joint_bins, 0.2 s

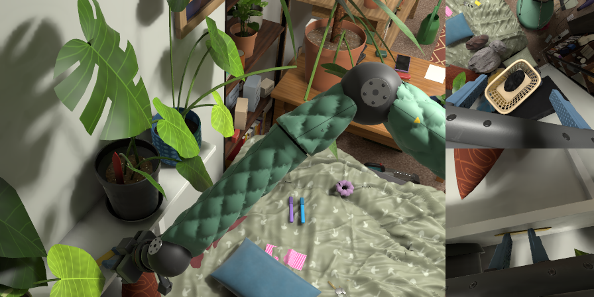R joints -55 136 20 84 -125 43 -75, 963 -664 1207, 59 -53 -62, 67 75 0, 29. L joints 134 21 -100 112 -49 82 -95, 534 -99 1518, 0 0 -100, 0 100 0, 110. Torso joints 869. Camera 884 -38 2160, -20 -67 -71, -96 28 1

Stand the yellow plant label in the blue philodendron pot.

130 126 128 129 123 121 125 104 128 128 128 128 128 128 128 255 128
